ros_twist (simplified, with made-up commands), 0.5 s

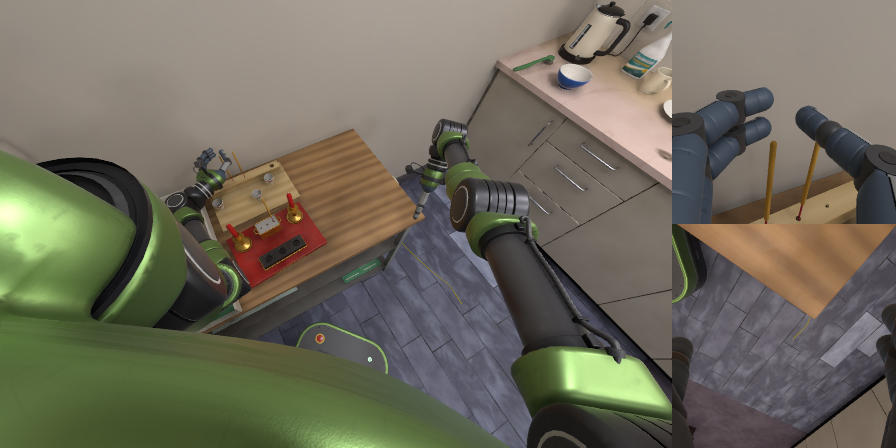R 664 -76 169, 0 0 -100, 100 0 0, 126, tips 0 -75 146, 12 74 147, -12 74 147. L 547 651 229, 91 42 -2, 42 -91 0, 16, tips 0 17 145, 12 -16 147, -12 -16 147. Base. Camera 96 26 911, 44 17 -88, 35 -94 0

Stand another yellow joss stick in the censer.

right_twist: {linear: {x: 0.000, y: 0.000, z: 0.000}, angular: {x: 0.00, y: 0.00, z: 0.00}}
right_gripper: {position: 0.126}
right_thumb: {thumb_x: 0.000, thumb_y: 0.000, thumb_z: 0.000}
right_index: {index_x: 0.000, index_y: 0.000, index_z: 0.000}
right_middle: {middle_x: 0.000, middle_y: 0.000, middle_z: 0.000}
left_twist: {linear: {x: 0.006, y: 0.009, z: -0.008}, angular: {x: 0.01, y: 0.01, z: 0.02}}
left_gripper: {position: 0.016}
left_thumb: {thumb_x: 0.000, thumb_y: 0.000, thumb_z: 0.000}
left_index: {index_x: 0.000, index_y: 0.000, index_z: 0.000}
left_middle: {middle_x: 0.000, middle_y: 0.000, middle_z: 0.000}
cmd_vel: {linear: {x: 0.000, y: 0.000}, angular: {z: 0.000}}
